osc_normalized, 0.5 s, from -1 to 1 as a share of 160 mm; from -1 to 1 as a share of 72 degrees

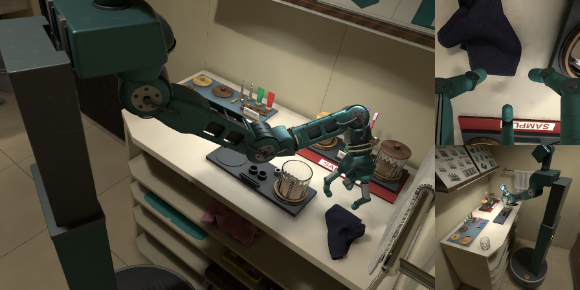R 593 -232 66, 0 0 -100, 10 100 0, 70, tips 0 -43 152, 37 22 152, -38 22 152. Base. Camera -155 -635 821, 44 64 -63, 86 -51 8

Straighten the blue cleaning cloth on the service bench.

[0.000, 0.002, -0.265, 0.000, 0.000, 0.000, 0.04, 0.000, 0.000, 0.000, 0.000, 0.000, 0.000, 0.000, 0.000, 0.000, 0.000, 0.000, 0.000]
